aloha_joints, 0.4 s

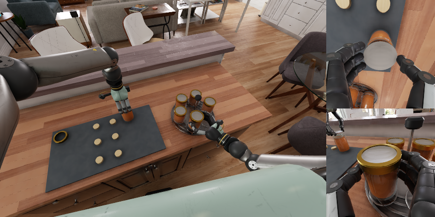R joints 2 70 -69 109 44 11 140, 468 -267 120, 86 49 -14, 49 -87 0, 63, tips 0 -40 145, 23 40 147, 0 40 147, -23 40 146. L joints 92 12 -114 64 -70 12 -27, 629 109 135, 0 0 -100, 99 17 0, 63, tips 0 40 145, 23 -37 147, 0 -40 147, -23 -37 147. Torso joints 931. Base. Camera 128 -17 739, 58 -11 -80, -19 -98 0
[1.607, 0.212, -1.993, 1.116, -1.214, 0.210, -0.465, 0.50, 0.000, 0.040, 0.145, 0.023, -0.037, 0.147, 0.000, -0.040, 0.147, -0.023, -0.037, 0.147, 0.028, 1.219, -1.197, 1.897, 0.769, 0.189, 2.438, 0.50, 0.000, -0.040, 0.145, 0.023, 0.040, 0.147, 0.000, 0.040, 0.147, -0.023, 0.040, 0.146, 0.931, 0.000, 0.000, 0.000]

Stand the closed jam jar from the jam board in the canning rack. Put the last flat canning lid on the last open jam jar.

[1.578, 0.201, -2.001, 1.094, -1.192, 0.197, -0.470, 0.38, 0.000, 0.038, 0.145, 0.023, -0.037, 0.147, 0.000, -0.038, 0.147, -0.023, -0.037, 0.146, 0.030, 1.188, -1.195, 1.860, 0.763, 0.201, 2.436, 0.38, 0.000, -0.010, 0.137, 0.023, 0.022, 0.144, 0.000, 0.021, 0.144, -0.023, 0.022, 0.144, 0.931, 0.000, 0.000, 0.000]
